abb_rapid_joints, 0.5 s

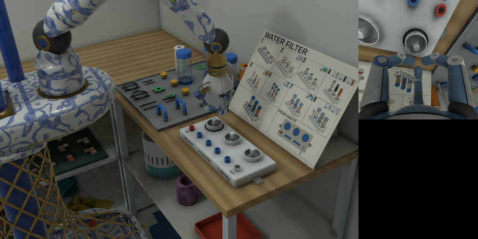R joints 44 45 14 98 -4 37 -110, 483 -249 76, 8 10 -99, 19 98 11, 16, tips 0 -16 133, 14 8 132, -14 8 133. Torso joints 584. Base. Camera -135 -1278 782, 36 77 -52, 89 -45 -6
MoveAbsJ [44.4,45.3,13.9,98.0,-4.1,37.3,-110.5], vmax, fine, tool0;
g_MoveTo 16.4;
Set_thumb [0.0,-16.0,133.0];
Set_index [14.2,7.7,132.5];
Set_middle [-14.2,8.2,133.0];
Set_torso [584.2];
Set_base [0.0,0.0,0.0];

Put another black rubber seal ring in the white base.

MoveAbsJ [41.8,42.1,13.9,104.5,-4.4,33.9,-108.0], vmax, fine, tool0;
g_MoveTo 16.3;
Set_thumb [0.0,-16.2,132.3];
Set_index [14.1,7.5,132.6];
Set_middle [-14.2,8.7,132.5];
